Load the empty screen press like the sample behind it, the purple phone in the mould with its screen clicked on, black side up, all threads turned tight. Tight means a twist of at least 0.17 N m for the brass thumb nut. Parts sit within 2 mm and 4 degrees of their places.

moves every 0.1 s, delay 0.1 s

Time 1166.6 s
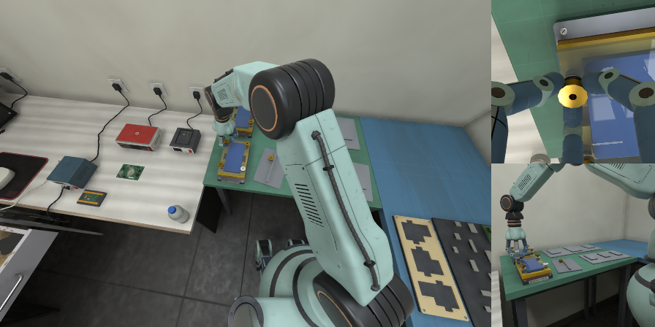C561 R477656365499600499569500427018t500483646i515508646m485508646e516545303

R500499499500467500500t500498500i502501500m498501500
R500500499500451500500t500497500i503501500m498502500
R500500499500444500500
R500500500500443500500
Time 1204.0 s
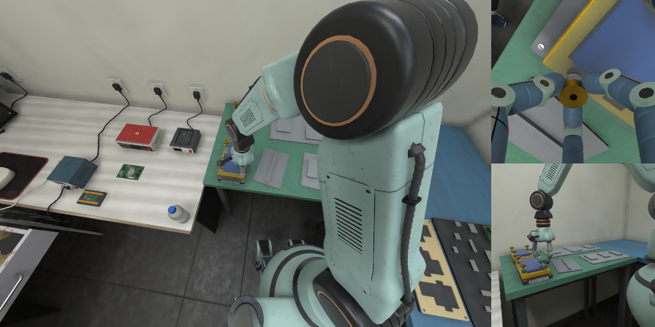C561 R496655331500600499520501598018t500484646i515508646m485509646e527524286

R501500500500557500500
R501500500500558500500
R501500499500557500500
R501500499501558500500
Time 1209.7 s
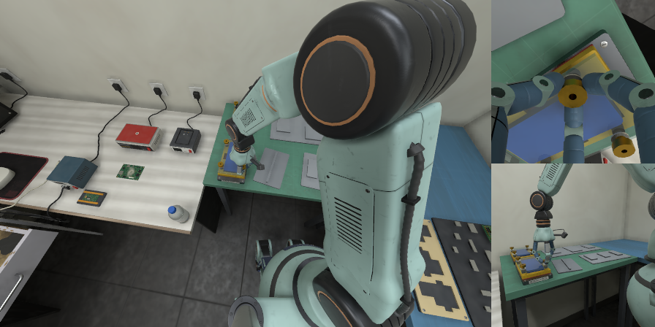C561 R496655331500600499400500495018t500483646i514509646m485509646e527524286

R500499500500558500500
R500500500500557500500t500513494i487490492m513489492
R500500499500558500500
R500499499500557500500
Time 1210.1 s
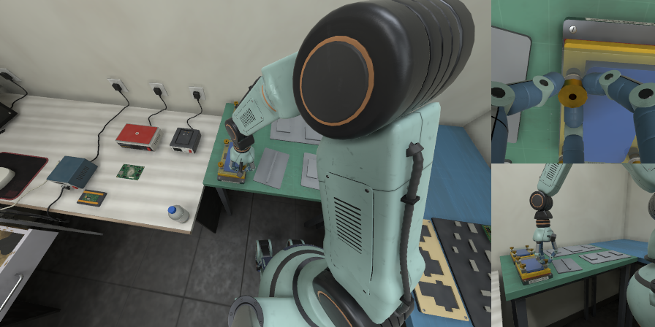C561 R496655331500600499425501566018t500483646i514509646m485509646e527524287

R501499499500557500500
R501500499501557500500
R500500499501557500500
R500499499500557501500
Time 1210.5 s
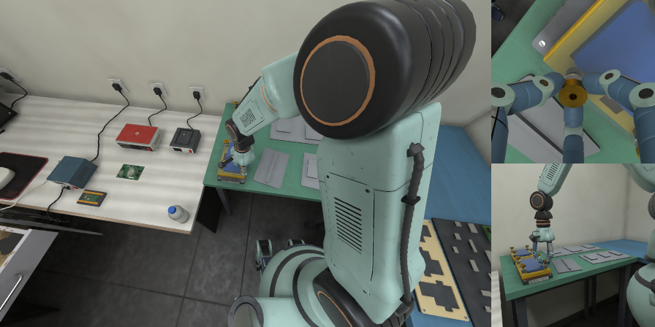C561 R496655331500600500501500600018t500483646i514509646m485509646e527524286

R500499499500557501500
R500500499500557500500
R500500499500557500500
R500499499500557500500
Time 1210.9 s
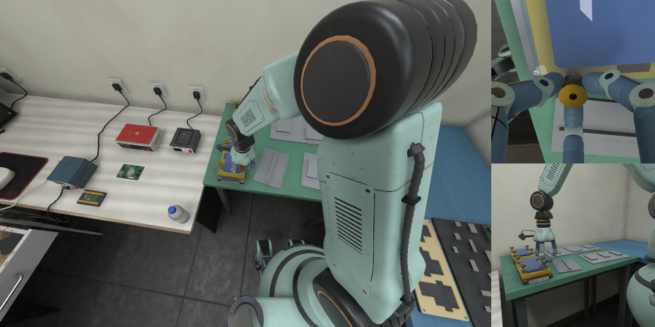C561 R496655331500600500582500557018t500483646i514509646m485509646e527524286

R500499499500558500500
R500500499500557500500
R500500499500557500500
R500499499500558500500
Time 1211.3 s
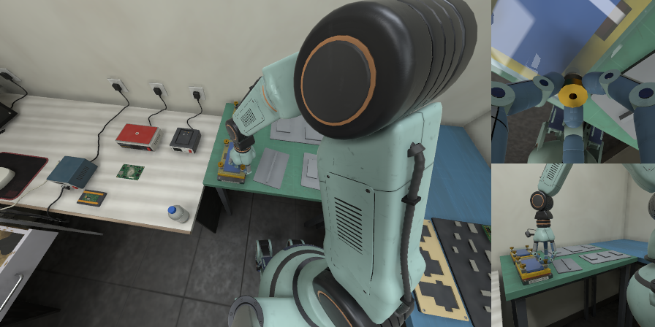C561 R496655331500600500597500474018t500483646i515509646m485509646e527524286

R500499500500553500500
R500500500500534500500
hold
Rm512488492
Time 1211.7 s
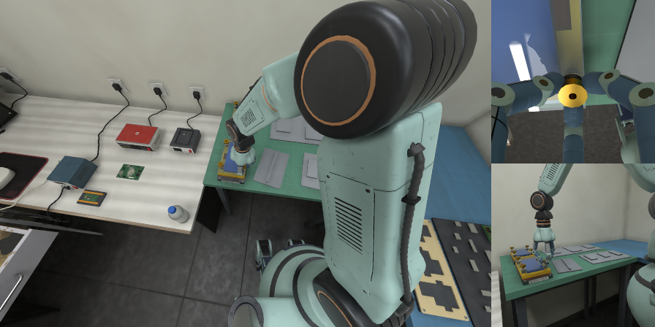C561 R496655331500600500571500430018t500483646i515508646m485509646e527524286

hold
R500499500500499500500t500510496i489492494m510491494
R500499500500493500500t500503498i496497498m504497498
R500500500500484500500t500499500i501500500m499501500
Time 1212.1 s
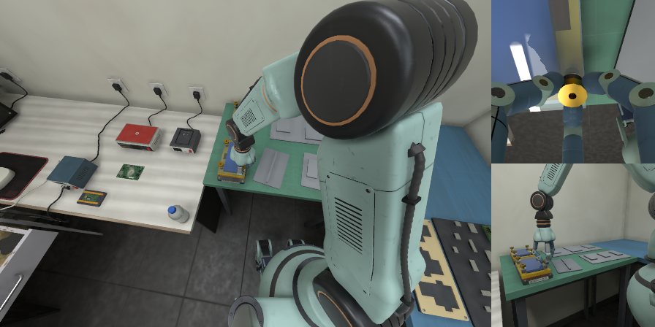C561 R496655331500600500574500433019t500482647i515509646m485509646e527524286

R499500500500467500500t500497500i503501500m498502500
R499500500500452500500i503501500m498502500
R500500500500445500500
R500500500500443500500m500501500
